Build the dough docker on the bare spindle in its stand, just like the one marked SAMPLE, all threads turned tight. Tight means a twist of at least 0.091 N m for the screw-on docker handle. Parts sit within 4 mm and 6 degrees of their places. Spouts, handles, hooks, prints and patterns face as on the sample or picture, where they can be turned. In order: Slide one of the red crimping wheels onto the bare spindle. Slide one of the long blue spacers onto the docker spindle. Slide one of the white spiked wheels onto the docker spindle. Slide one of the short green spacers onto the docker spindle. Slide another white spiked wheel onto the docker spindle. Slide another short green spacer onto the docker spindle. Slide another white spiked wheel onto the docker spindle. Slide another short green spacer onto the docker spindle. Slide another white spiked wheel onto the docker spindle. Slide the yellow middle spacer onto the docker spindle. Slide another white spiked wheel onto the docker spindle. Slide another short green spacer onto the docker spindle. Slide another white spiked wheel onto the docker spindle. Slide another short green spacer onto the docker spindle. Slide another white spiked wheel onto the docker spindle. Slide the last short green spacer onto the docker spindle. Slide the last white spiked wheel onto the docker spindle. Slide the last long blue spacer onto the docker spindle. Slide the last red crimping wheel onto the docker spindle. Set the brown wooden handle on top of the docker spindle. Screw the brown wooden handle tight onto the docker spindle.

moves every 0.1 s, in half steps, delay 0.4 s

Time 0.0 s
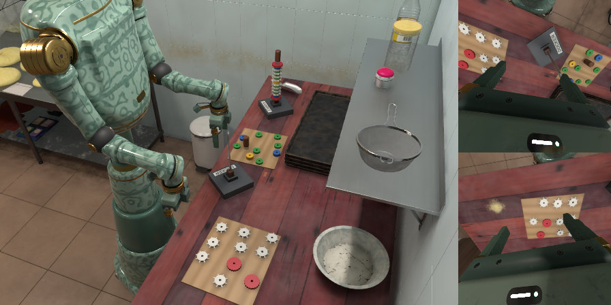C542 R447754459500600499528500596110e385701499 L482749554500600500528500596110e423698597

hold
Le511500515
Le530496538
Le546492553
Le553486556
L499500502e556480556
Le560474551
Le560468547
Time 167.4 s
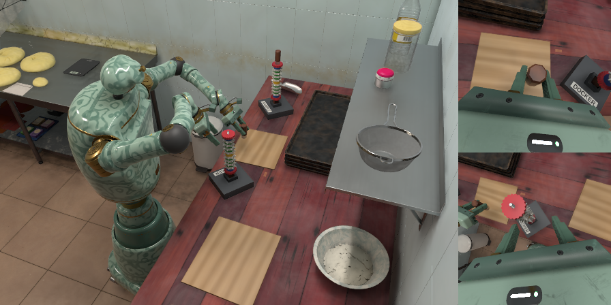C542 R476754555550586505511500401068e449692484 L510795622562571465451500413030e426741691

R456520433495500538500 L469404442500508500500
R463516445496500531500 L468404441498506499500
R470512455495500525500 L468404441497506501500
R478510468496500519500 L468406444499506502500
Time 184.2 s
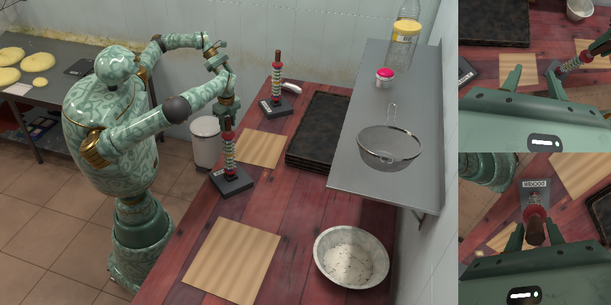C542 R489749568500600500577500564044e449683510 L493731634557570457440500420050e407714699

R500500500500390500500
R500500500500390500500
R497498501500390500500
R498498499498388499500
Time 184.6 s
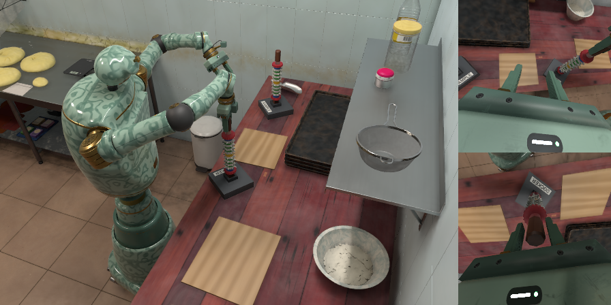C542 R489748568500600500519500598044e451688507 L493731634557570457440500420050e407714699

R498498499498388499500
R500500500500390500500
R500500500500390500500
R499500502498390499500
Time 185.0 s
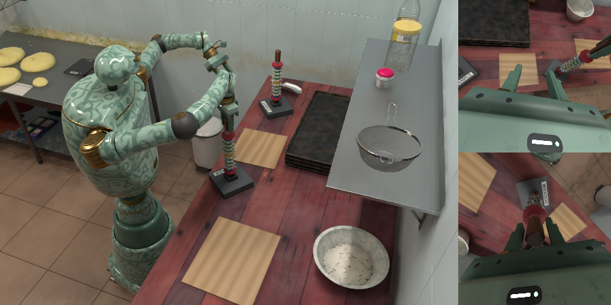C542 R489748568500600501443500582044e454696505 L493731634557570457440500420050e407714699

R497500501498388499500
R497500501500390500500e505542511
R498500499500390500500
R500500500498390499500
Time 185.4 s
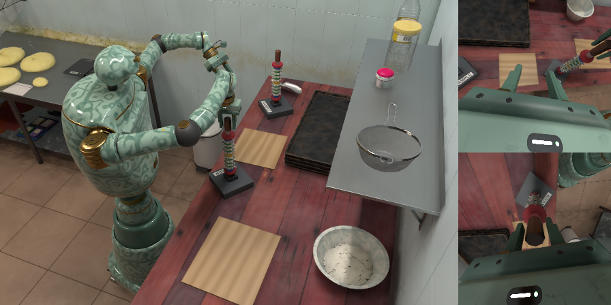C542 R489748568500600501401500516044e455704505 L493731634557570457440500420050e407714699

R500498500498388499500
R498498499500388500500e500520507
R498500499500390500500e501508503
R498500499498390499500e500500500
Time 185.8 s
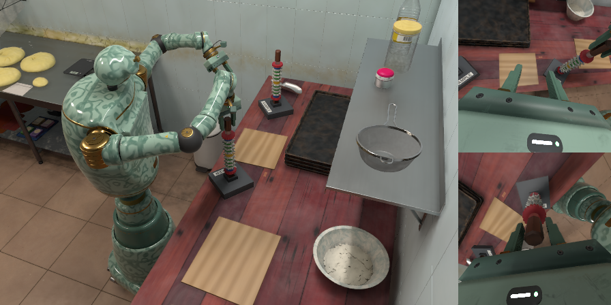C542 R489749568500600500426500433044e456714507 L493731634557570457440500420050e407714699

R500500500498388499500e498502499
R499498502500388500500e498502499
R497498501500388500500e499498497
R498500499500390500500e499502497
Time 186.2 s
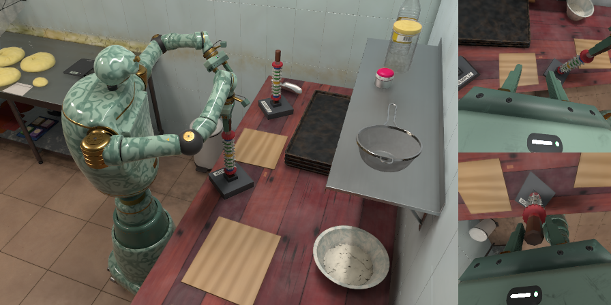C542 R489749568500600500486500401044e456716508 L493731634557570457440500420050e407714699

R500500500500390500500e500500500
R500500500500406500500e500498500
R500498500500434500500
R498498499500464500500
